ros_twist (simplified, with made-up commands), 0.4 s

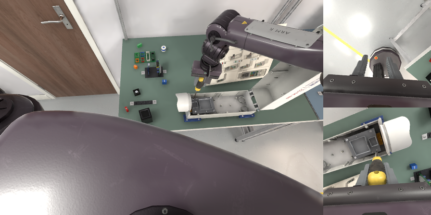R 520 -20 1047, 0 0 -100, -19 98 0, 31. L 108 539 1054, -1 0 -100, 87 -50 0, 44. Base. Head 20 66. Camera 110 24 1600, 38 14 -91, 34 -94 0

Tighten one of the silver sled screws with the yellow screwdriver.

right_twist: {linear: {x: -0.003, y: 0.004, z: 0.007}, angular: {x: 0.00, y: 0.01, z: 1.82}}
right_gripper: {position: 0.000}
left_twist: {linear: {x: -0.001, y: 0.000, z: 0.000}, angular: {x: 0.00, y: 0.00, z: 0.00}}
left_gripper: {position: 0.044}
cmd_vel: {linear: {x: 0.000, y: 0.000}, angular: {z: 0.000}}
head: {pan: 0.00, tilt: 0.00}
